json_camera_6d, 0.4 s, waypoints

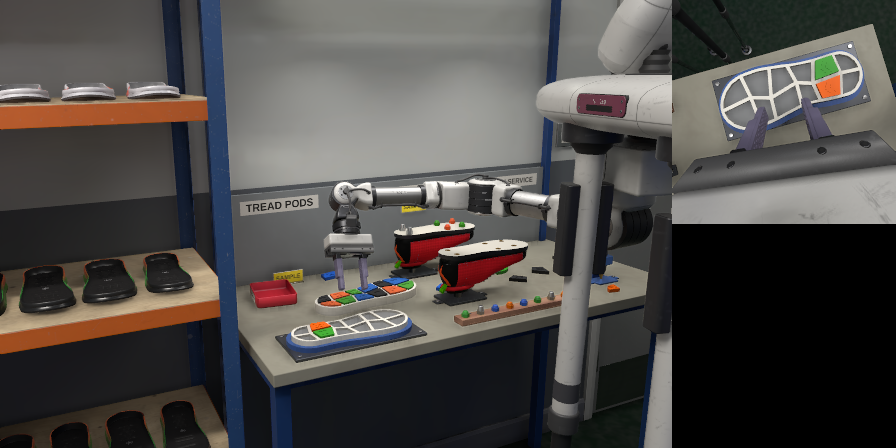R 40 144 1470, 10 94 -31, -94 -2 -35, 48. Base. Camera 597, -2 -97 -23
{"arm": {"position": [0.040, 0.144, 1.470], "rotation": [0.332, -0.328, -0.884, -0.938, -0.015, -0.347], "gripper": 0.048}, "base": [0.000, 0.000, 0.000]}

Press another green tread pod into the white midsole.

{"arm": {"position": [0.106, 0.092, 1.543], "rotation": [0.369, 0.133, -0.920, -0.894, -0.219, -0.391], "gripper": 0.048}, "base": [0.000, 0.000, 0.000]}
